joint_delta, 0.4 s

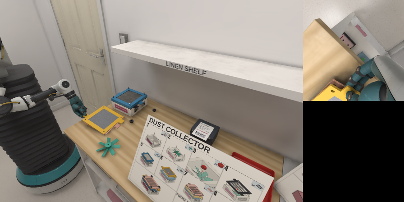R joints -21 33 114 -3 -86 -90, 279 -506 46, 26 -90 -34, -7 34 -94, 0, tips 15 41 122, 23 55 125, 6 56 125, -10 43 56, -22 42 51. Torso joints 370. Base. Camera 68 -1345 647, 57 61 -55, 72 -69 -1

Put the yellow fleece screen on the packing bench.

R495646510792493545500t500504499i500498499m500497498r500500500l501499501
